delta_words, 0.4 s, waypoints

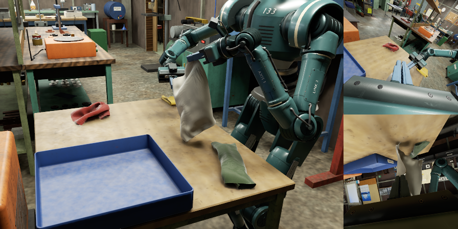R 22 358 1158, 17 39 -91, 98 0 19, 2. L 69 206 1028, -73 37 58, 56 -16 81, 2. Base. Camera 518, 1 37 93, 100 -2 0

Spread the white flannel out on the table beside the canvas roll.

R right 13 up 50 away 39 tipaway 9 ccw 5 tipleft 2 open 2 L right 31 down 6 away 3 tipaway 2 cw 9 tipleft 2 open 2 B500500500
